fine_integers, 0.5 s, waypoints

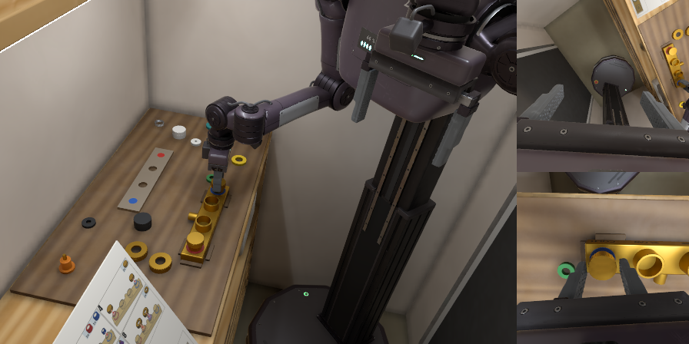R 309 -265 70, 0 0 -100, 60 80 0, 46. L 354 230 532, 0 0 -100, 19 -98 0, 110. Base. Camera 786 507 809, -49 -62 -61, -83 54 11
30949,-26517,7033,-9932,-29765,27,4602,35398,23026,53156,-31258,-3073,-13,11000,0,0,0

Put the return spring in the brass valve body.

30723,-32343,10033,-7958,-30400,-30,4602,35288,22859,53156,-31297,-3068,-57,11000,8,50,-1
